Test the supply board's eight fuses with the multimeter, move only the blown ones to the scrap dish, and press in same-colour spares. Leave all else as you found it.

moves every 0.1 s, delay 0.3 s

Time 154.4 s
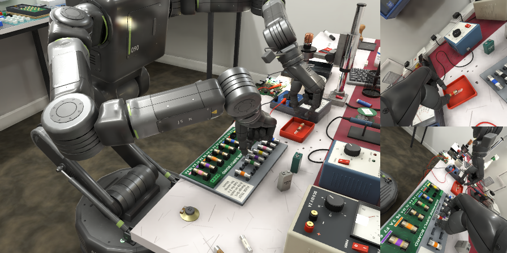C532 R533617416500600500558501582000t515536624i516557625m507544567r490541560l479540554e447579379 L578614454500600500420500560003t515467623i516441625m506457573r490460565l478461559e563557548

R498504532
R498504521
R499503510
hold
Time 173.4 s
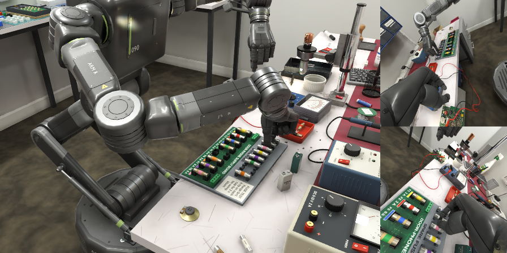C532 R551623430499600500557500582000t515535624i516557625m506544573r490540565l479539559e466583389 L551602507500600500500500600003t515466624i516441625m506456574r490460566l479461560e542556607

R487484496m500500497l501501498
R474483492
R464487488m500500497r500501498l500501499
R454492484
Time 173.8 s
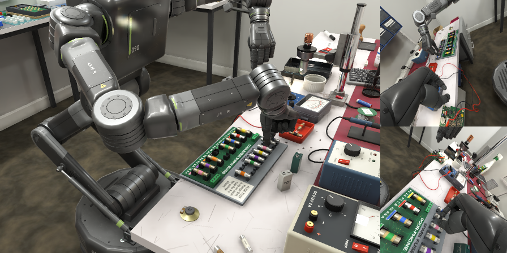C532 R549619429499600500557500582000t515536625i516557625m506544569r490540561l479539555e464582387 L551602507500600500500500600003t515466624i516441625m506456574r490460566l479461560e542556607

R450497483e452496481
R451501483e451495484
R458503485
R470504490
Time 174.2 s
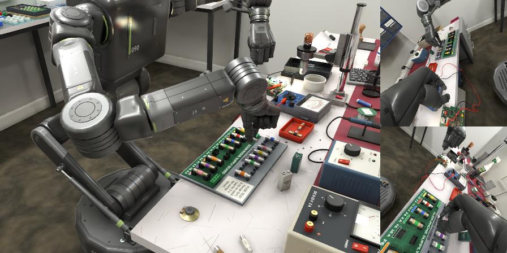C532 R533616424500600500557500582000t515536625i516557625m506544567r490541560l479540554e449580380 L551602506500600500500500600003t515466624i516441625m506456574r490460566l479461560e542556607

R480505494
R491503498
hold
R499499500
